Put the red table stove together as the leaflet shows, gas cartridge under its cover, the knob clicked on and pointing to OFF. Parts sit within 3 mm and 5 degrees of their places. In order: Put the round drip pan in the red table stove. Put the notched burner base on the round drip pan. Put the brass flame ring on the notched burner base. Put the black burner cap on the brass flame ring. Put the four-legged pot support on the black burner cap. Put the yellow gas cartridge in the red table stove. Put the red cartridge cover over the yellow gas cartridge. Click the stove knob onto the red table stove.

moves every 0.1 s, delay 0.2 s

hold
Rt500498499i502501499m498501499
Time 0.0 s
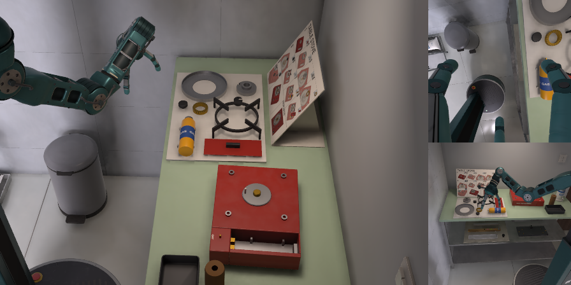C545 R429786620500599514574509433148t500416653i573542653m427542653e405756552

Rt500491495i508505495m492505495
Rt500483489i515509490m485509490
Rt500480486i518511487m482511487
Rt500484488i515509489m485509489
hold
Rt500497497
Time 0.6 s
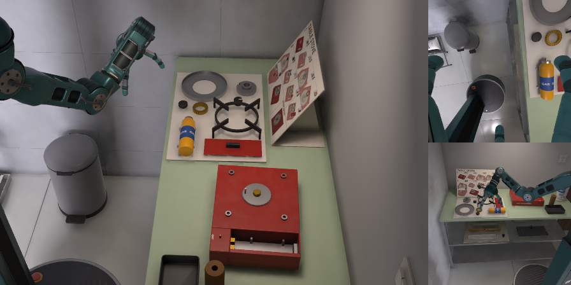C545 R429786620500599514574509433148t500397640i589551642m411551642e405756552

Rt500500499
hold
B500500503
B500500510
B500500520
B500500530
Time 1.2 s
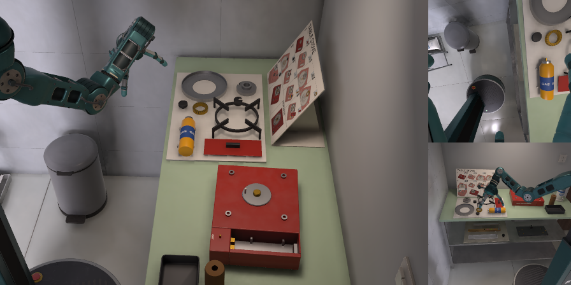C545 R429786621499599514574510433148t500392635i595555638m405555638e405756552

R499500501 B500500540
B500500549
R498500501 B500500557
B500500564
B500500570
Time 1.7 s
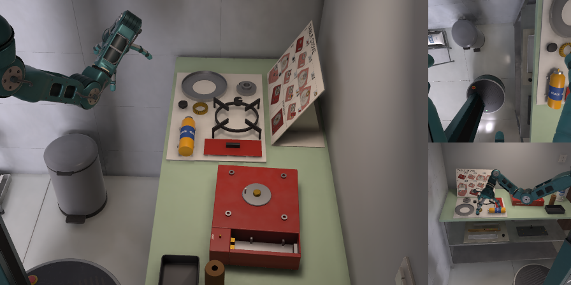C545 R413786630498599513581510443148t500392635i595555638m405555638e398756559

B500500575
B500500578
B500500581
B500500583
B500500583
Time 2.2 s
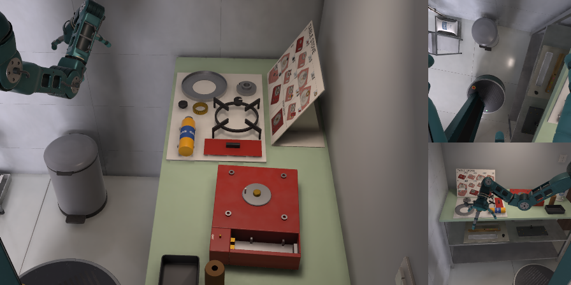C545 R377786642494599512594509466148t500392635i595555638m405555638e381756570

B500500581
B500500578
B500500574
B500500568
B500500562
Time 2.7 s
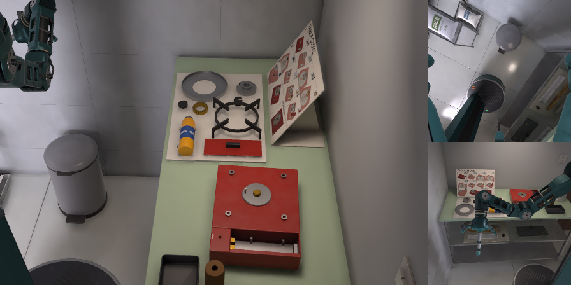C545 R333786644491599510599509495148t500392635i595555638m405555638e358756577

B500500555
B500500547
R501500500 B500500538
B500500529
B500500519
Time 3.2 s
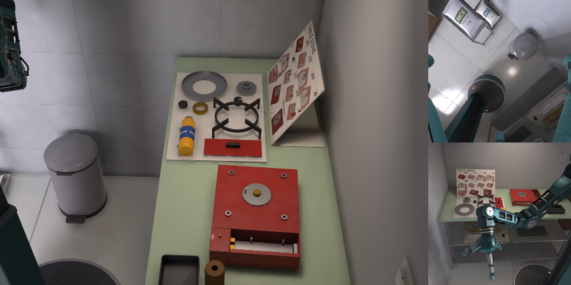C545 R301786638489599508598509517148t500392635i595555638m405555638e340756577

R501500500 B500500509
R502500500 B505500498
B515500489
R502500502 B527499480
B539499472
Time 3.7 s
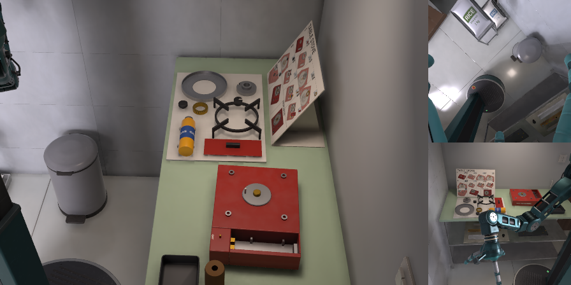C545 R293786635489599507597509523148t500392635i595555638m405555638e336756577

B549498465
R503501504 B557498460
B562497456
B565497454
B565497454
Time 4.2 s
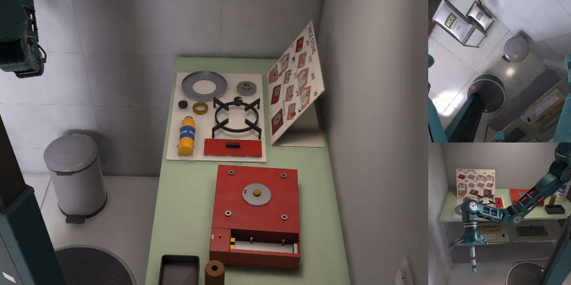C545 R318786660490599509599509512148t500392635i595555638m405555638e355756597

B563497456
B559498459
B551498466
B542499471
B530499478
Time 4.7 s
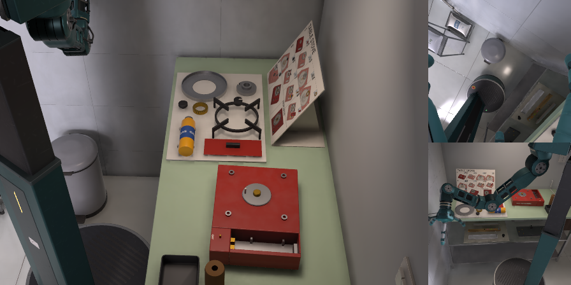C545 R362786693491599510599510496148t500392635i595555638m405555638e387756625

B518499487
R496499497
hold
R497499498
hold
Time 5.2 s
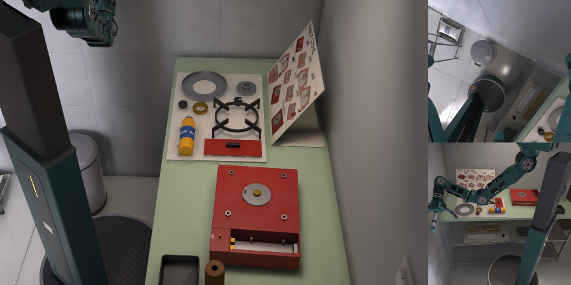C545 R381786704491599510599510489148t500392635i595555638m405555638e401756634

hold
B500500500
R501502500
R499505499e500505500
R499510499e500511500
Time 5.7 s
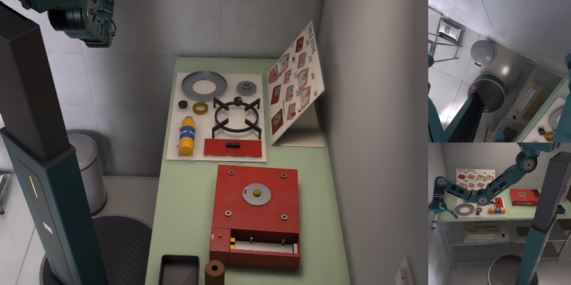C545 R380786704492599511599510489148t500392635i595555638m405555638e401756634

R499515500e500516501
R501519501e500519500
R501524501e500521499
R500525500e500522499
R499524499e500522499
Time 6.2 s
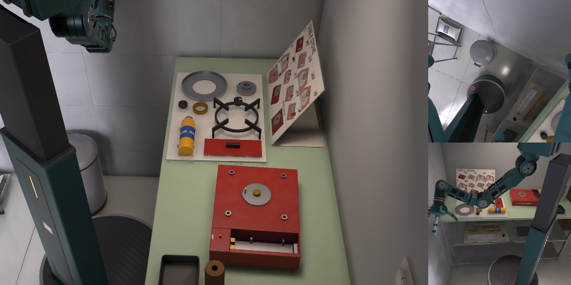C545 R380793703492599511599509489148t500392635i595555638m405555638e401762634

R500521499e500521500
R500521500e500521500
R501521501e500521500
R500520500e500521501
R500520500e500521500
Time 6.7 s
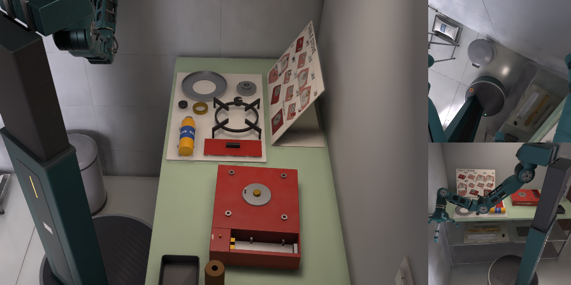C545 R380805703492599511599509489148t500392635i595555638m405555638e401773634

R500521500e500521500
R500521500e500521500
R500521500e500521500
R500520500e500521500
R500520500e500521500
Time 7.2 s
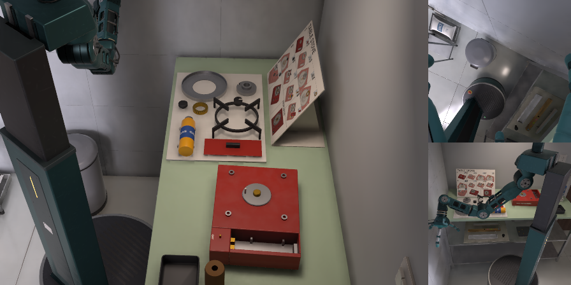C545 R380817703492599511599509489148t500392635i595555638m405555638e401785634

R500520500e500521500
R500521500e500521500
R500521500e500521500
R500521500e500521500
R500520500e500521500
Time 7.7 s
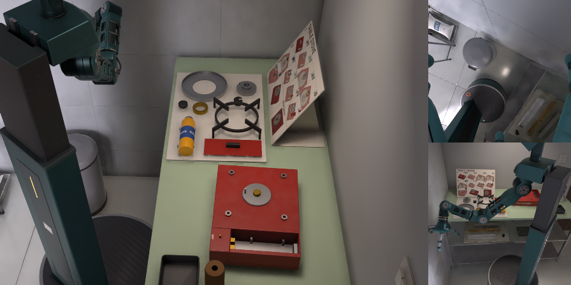C545 R380828703492599511599509489148t500392635i595555638m405555638e401796634

R500521500e500521500
R500521500e500521500
R500520500e500521500
R500517499e500520501
R500512500e500517502
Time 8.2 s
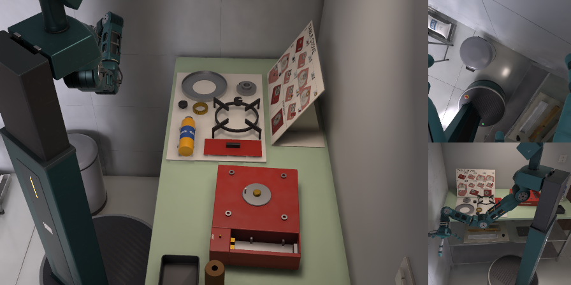C545 R380839704492599511599509489148t500392635i595555638m405555638e401807634

R500508500e500510501
Re500504500
hold
hold
hold
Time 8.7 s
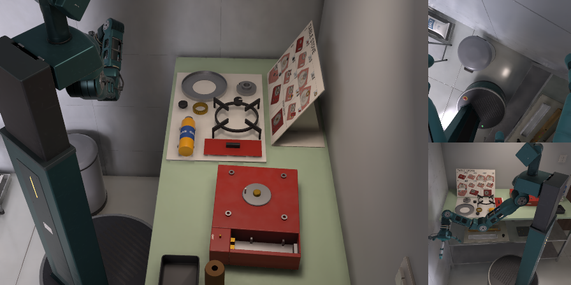C545 R380845704492599511599510489148t500392635i595555638m405555638e401814634

R515494495506506499500
R530486490513514499500
R543481486517519499500
R549479484519521500500
R553481483519523501500
R554483483517524503500
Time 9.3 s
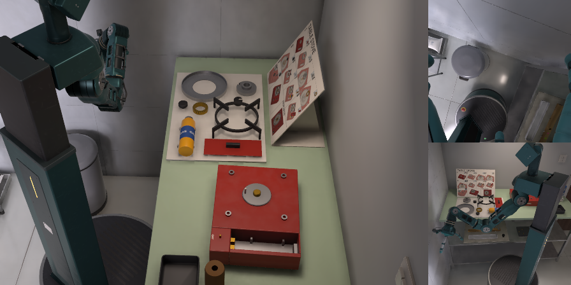C545 R391840700496596527596511474148t500392635i595555638m405555638e405822625

R556486483514524504500
R558490484509523504500
R558494484505523504500
R558497485503524505500
R557498484502524505500
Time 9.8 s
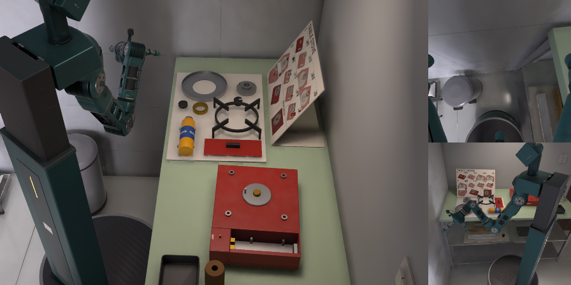C545 R421831692509585552576528442148t500392635i595555638m405555638e412832607

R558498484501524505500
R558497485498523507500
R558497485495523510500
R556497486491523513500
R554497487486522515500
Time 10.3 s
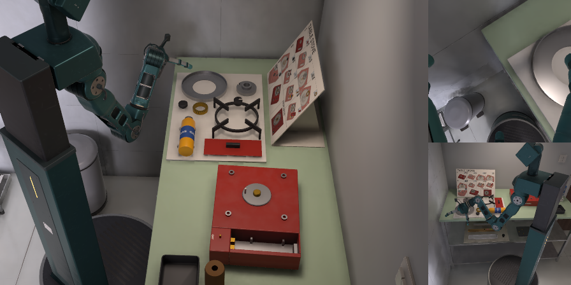C545 R452829683521586547541536416148t500392635i595555638m405555638e420833602

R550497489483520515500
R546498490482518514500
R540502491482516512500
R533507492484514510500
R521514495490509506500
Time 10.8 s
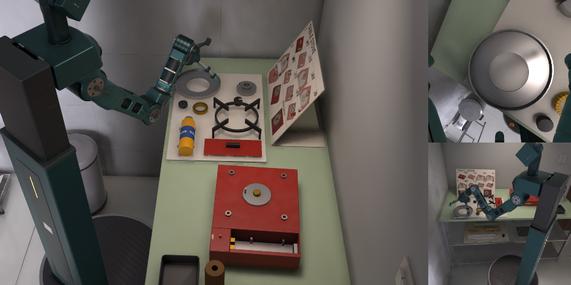C545 R480828675509598517497518402148t500392635i595555638m405555638e439819613

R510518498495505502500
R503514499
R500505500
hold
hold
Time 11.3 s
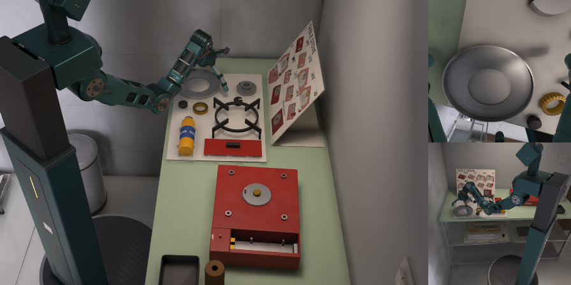C545 R489835672499600500481499402148t500392635i595555638m405555638e446812616

R489488506
R480480511
R482493510
R489513505
R496515502
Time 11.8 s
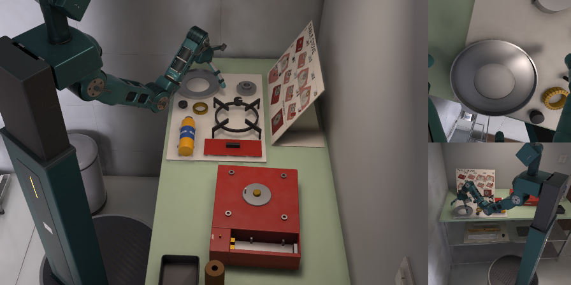C545 R485830674500600500482500402148t500392635i595555638m405555638e444811618

hold
R500501500
hold
R500502500
R500509500
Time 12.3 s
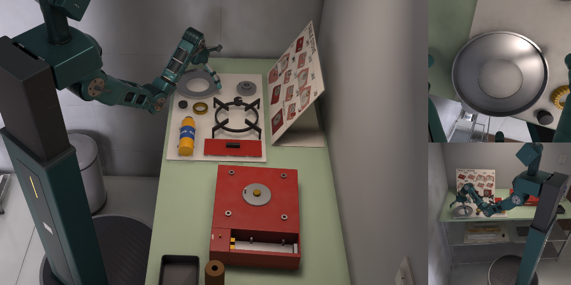C545 R483834676500600500482500402148t500392635i595555638m405555638e442813618

R500517499
R500518499
R500514500
R500508500
R500503500
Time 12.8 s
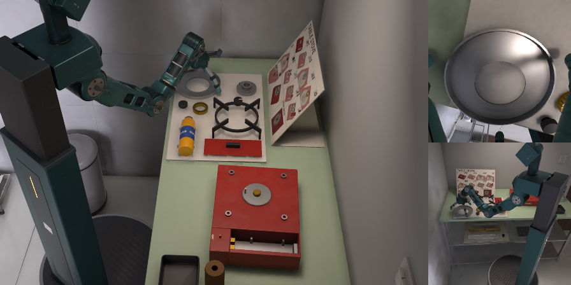C545 R483840676500600500481500402148t500392635i595555638m405555638e441816617

hold
hold
Rt500503503i497498501m503498501
Rt500509508i492495505m508495505
Rt500512510i489494507m511494507
Rt500512509i490494508m510494508
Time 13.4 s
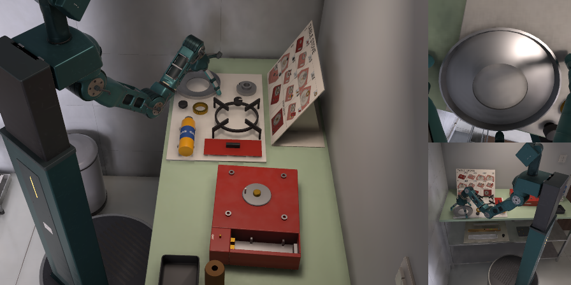C545 R483842676500600500482500402148t500392636i594554638m406554638e440817616

Rt500507503i491495505m509495505
Rt500517506i475486510m525486510
Rt500529508i458476511m541476511
Rt500532509i455474511m544475511
hold
hold
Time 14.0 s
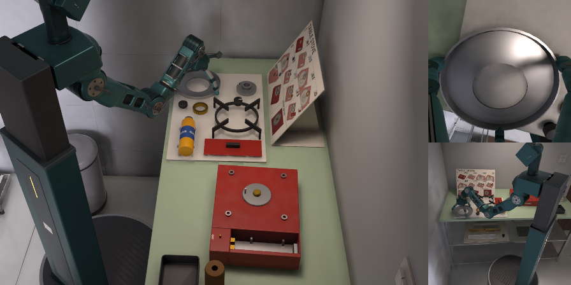C545 R483842676500600500482500402148t500404645i585549644m416549644e440816616

R500482498501500500500
R502464493502501498500
R507455478505504493500
R510457461508507489500i457475510
R513464449511509486500t500530509i458476511m542476511
R515471444512509485500i459477511m541477511
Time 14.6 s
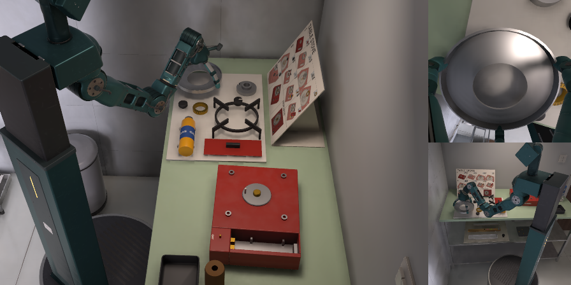C545 R484828669507600505478506403148t500404645i585549644m416549644e442815616

R517475442512510485500
R517477441511510486500t500528509i461477511m539478511
R517480440509510488500
R518484440507510491500
R519487440504511493500t500528508i462478510
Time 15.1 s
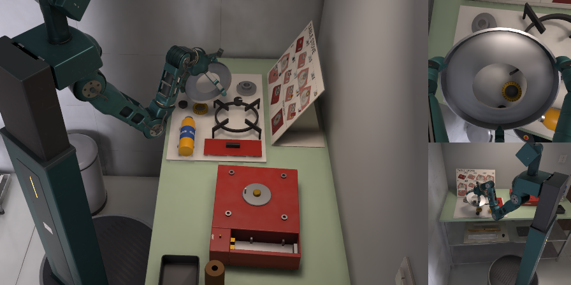C545 R493813640535591522467534412148t500404645i584549644m416549644e442825599

R519491440501511495500m538478510
R519494439499512497500i461478511
R518496439498512499500t500530509i458476511m541476511
R518496440497512499500t500531509i457475511m543475511
R519497440496512499500
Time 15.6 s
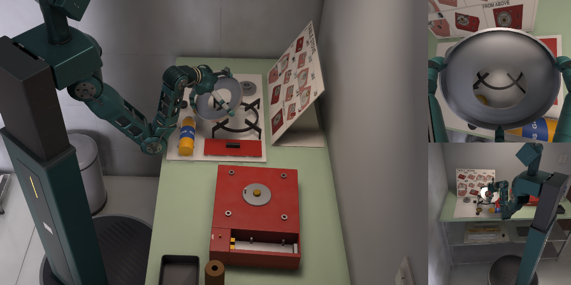C545 R503808608548586518454542422148t500404644i584549643m416549643e444828581

R519497439496512499500t500532509
R519497440497512500500
R519496440498512502500
R519496440499511504500
R519496439500511508500
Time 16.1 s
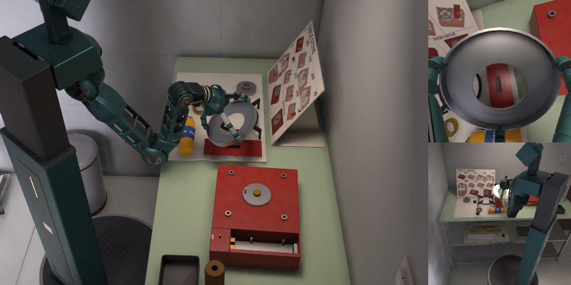C545 R513806575551586503438538431148t500404645i584549643m416549644e448825566

R520496439502511512500
R521496439503511516500
R521496439504510518500
R520496442503510520500
R519499445503510520500
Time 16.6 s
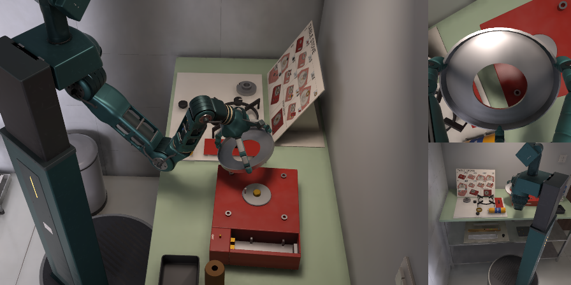C545 R523805542531595498419525446148t500404645i584549643m416549644e458813549

R516509454502509517500
R512522465501506512500t500531509m542476511
R507529481500503507500
R503528493
R501518501
